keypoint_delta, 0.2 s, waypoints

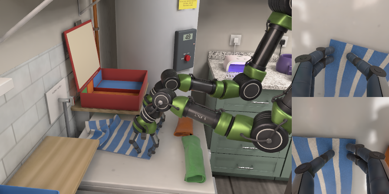R 38 608 1003, 1 100 0, 99 -1 -13, 24, tips 0 -21 145, 12 20 147, -12 20 147. L 1 608 813, 1 100 0, -99 1 13, 25, tips 0 22 145, 12 -20 146, -12 -20 147. Base. Camera 628, 0 42 91, 100 -1 0

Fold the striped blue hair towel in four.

R500503500496499501505499500t500498501i500501500m500501500 L500503500496500501505499500t500501501i500501500m500499500 B500500500
